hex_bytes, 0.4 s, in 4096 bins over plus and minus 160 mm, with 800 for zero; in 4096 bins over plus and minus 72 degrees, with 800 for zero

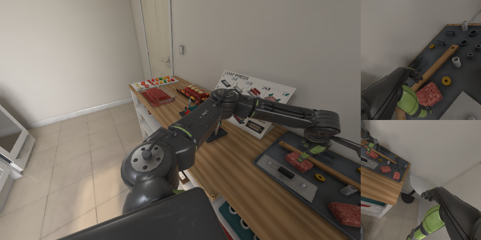R 338 133 -272, 0 100 0, 94 0 33, 96, tips 15 -12 123, 21 106 124, 4 106 125, -13 107 122, -28 104 102. L 528 423 307, 0 100 1, -93 0 -36, 70, tips 15 -4 125, 24 -89 125, 6 -89 125, -10 -40 66, -21 -39 59. Base. Head 71 37. Camera 498, 0 60 80, 100 0 0

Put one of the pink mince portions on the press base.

8008008008008008000008008008008008008008008008008008008008008008007F481080380080080044F800800800800800800800800800800800800800800800800800800800800
